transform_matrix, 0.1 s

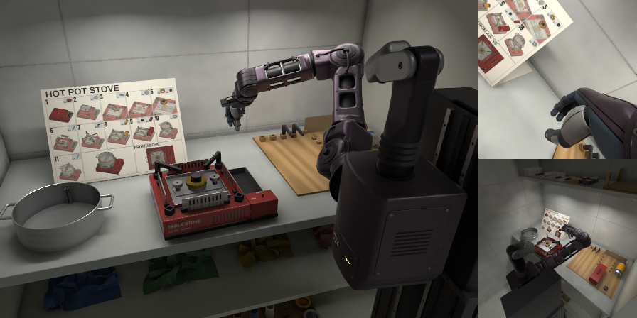R 256 -589 149, -8 -8 -99, 29 -96 5, 21, tips 12 23 104, 20 56 105, 5 56 105, -8 34 56, -18 33 50. Base. Camera 407 556 643, -13 -87 -47, -99 14 1
matrix: 0.955 0.286 -0.082 0.256 0.280 -0.957 -0.078 -0.589 -0.100 0.051 -0.994 0.149; gripper: 0.021; thumb: 0.012 0.023 0.104; index: 0.020 0.056 0.105; middle: 0.005 0.056 0.105; ring: -0.008 0.034 0.056; little: -0.018 0.033 0.050
base: 0.000 0.000 0.000

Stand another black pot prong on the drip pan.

matrix: 0.999 0.024 -0.021 0.225 0.023 -0.998 -0.063 -0.624 -0.022 0.062 -0.998 0.148; thumb: 0.013 0.023 0.104; index: 0.020 0.057 0.105
